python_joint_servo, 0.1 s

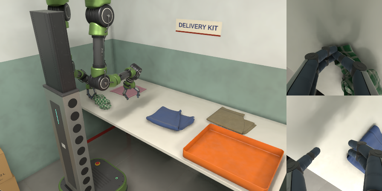R joints -5 -15 107 26 -108 44, 367 -153 958, 25 0 -97, 77 -61 20, 64, tips 0 -42 145, 12 40 147, -12 40 147. L joints 41 -13 80 42 -67 82, 321 345 818, -2 2 -100, 77 -64 -3, 0, tips 0 4 145, 12 -2 147, -12 -2 147. Torso joints 842. Base. Camera -708 -1268 1704, 66 61 -43, 67 -74 -2
right.servo_j([-0.084, -0.254, 1.867, 0.455, -1.878, 0.763])
right.gripper.move(0.064)
right.move_thumb(0.000, -0.042, 0.145)
right.move_index(0.012, 0.040, 0.147)
right.move_middle(-0.012, 0.040, 0.147)
left.servo_j([0.712, -0.228, 1.402, 0.729, -1.165, 1.435])
left.gripper.move(0.000)
left.move_thumb(0.000, 0.004, 0.145)
left.move_index(0.012, -0.002, 0.147)
left.move_middle(-0.012, -0.002, 0.147)
torso.move(0.842)
base.move(0.000, 0.000, 0.000)

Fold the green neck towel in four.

right.servo_j([-0.083, -0.254, 1.868, 0.455, -1.879, 0.763])
right.move_thumb(0.000, -0.041, 0.145)
right.move_middle(-0.012, 0.040, 0.146)
left.servo_j([0.711, -0.228, 1.399, 0.727, -1.162, 1.435])
left.move_thumb(0.000, -0.022, 0.128)
left.move_index(0.012, 0.021, 0.134)
left.move_middle(-0.012, 0.020, 0.134)
